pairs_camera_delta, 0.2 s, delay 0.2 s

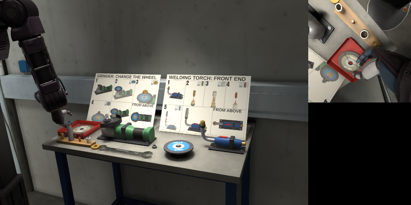R -424 79 1409, 41 8 91, -6 100 -6, 24, tips 13 22 104, 20 59 105, 5 59 104, -9 34 53, -18 33 47. Base. Camera 550, -7 -96 -29

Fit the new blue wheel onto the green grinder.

position x=+4 y=-32 z=-34 rotation rx=+6.2 ry=+1.9 rz=-0.8 grip=-1 thumb thumb_x=+0 thumb_y=-1 thumb_z=+0 index index_x=+0 index_y=-2 index_z=+1 middle middle_x=+1 middle_y=-2 middle_z=+1 ring ring_x=+0 ring_y=+0 ring_z=+2 little little_x=+0 little_y=+0 little_z=+0 | base forward=+0 left=+0 turn_left=+0.0
